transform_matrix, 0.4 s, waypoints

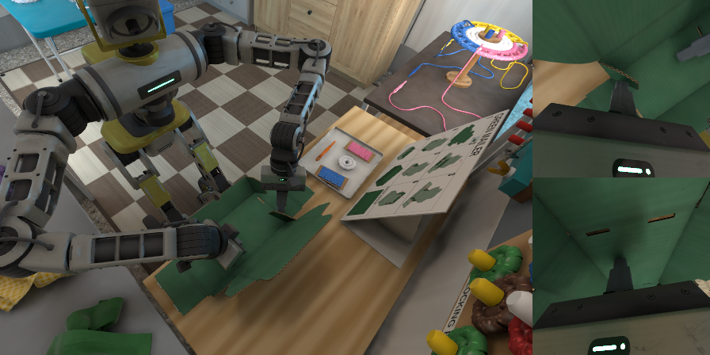R 471 -88 18, 1 47 -88, -100 0 -2, 0. L 494 55 51, 31 -29 -91, -74 -67 -4, 0. Base. Camera 676 -243 687, -36 44 -82, 72 69 6
right matrix: 0.012 -1.000 0.014 0.471 -0.884 -0.004 0.468 -0.088 -0.468 -0.017 -0.884 0.018; gripper: 0.000
left matrix: 0.592 -0.745 0.308 0.494 -0.689 -0.666 -0.285 0.055 0.418 -0.043 -0.908 0.051; gripper: 0.000
base: 0.000 0.000 0.000

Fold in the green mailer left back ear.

right matrix: 0.008 -1.000 -0.002 0.468 -0.885 -0.008 0.465 -0.085 -0.465 -0.002 -0.885 0.001
left matrix: 0.466 -0.857 0.222 0.511 -0.851 -0.503 -0.155 0.030 0.244 -0.117 -0.963 0.039
